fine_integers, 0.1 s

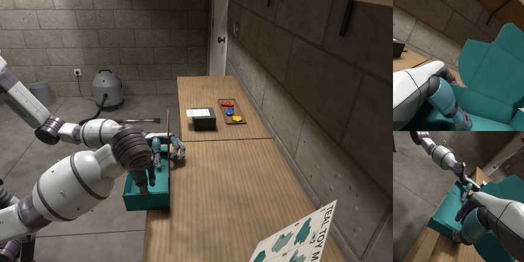R 738 -249 956, 12 -3 -99, 5 100 -3, 25, tips 22 35 153, 30 81 155, 6 81 154. L 829 -27 897, 37 -85 -38, -92 -26 -30, 55, tips 23 9 153, 29 -53 143, 6 -80 154. Base. Camera 835 -928 1568, 8 85 -51, 100 -9 1
73823,-24880,95613,730,30214,-474,2520,2151,3522,15318,2997,8082,15451,638,8082,15436,82850,-2675,89723,16763,-15567,14119,5545,2272,894,15279,2871,-5338,14297,597,-8045,15422,0,0,0

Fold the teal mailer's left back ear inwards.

74971,-21505,95219,2575,29842,-295,2568,2169,3515,15316,3002,8145,15454,635,8076,15440,82636,-2890,88125,16692,-16195,14194,7113,-842,2577,14038,2895,-5204,14194,599,-8019,15442,22,-2,0
